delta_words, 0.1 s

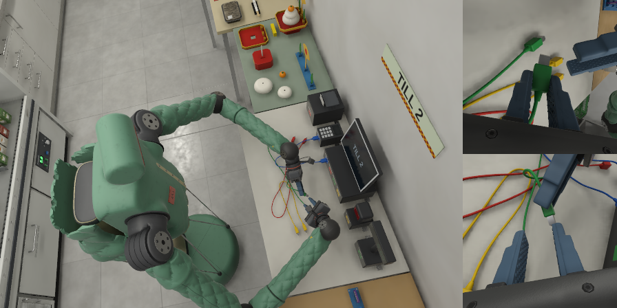R 136 1514 500, -27 60 75, 60 -50 62, 29. L 111 1528 561, 22 64 -74, -16 -72 -67, 18. Base. Camera 2468, -13 88 45, 99 15 0

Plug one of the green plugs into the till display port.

R right 11 down 10 near 15 tipnear 10 cw 7 tipleft 5 L right 23 down 7 away 10 tipaway 10 ccw 7 tipright 4 close 18 B500500500
